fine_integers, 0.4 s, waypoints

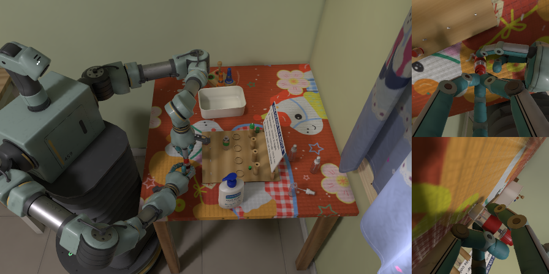R 386 211 23, -16 89 -43, -10 42 90, 29, tips 0 29 103, 21 9 153, -16 4 151. L 382 221 111, 0 0 -100, 60 -80 0, 0, tips 0 7 147, 7 -4 147, -6 -4 147. Base. Camera 828 -375 1102, -32 55 -77, 88 48 -3
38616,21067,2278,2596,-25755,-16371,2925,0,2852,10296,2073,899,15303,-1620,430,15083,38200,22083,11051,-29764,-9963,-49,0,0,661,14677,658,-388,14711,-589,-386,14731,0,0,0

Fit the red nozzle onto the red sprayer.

38543,21061,2210,2596,-25772,-16244,1458,0,2819,10128,120,204,14537,-32,221,14499,38213,22032,10826,-29864,-9859,-68,3196,0,-1827,13081,-2231,1300,12222,2404,1405,12139,-1,-1,4
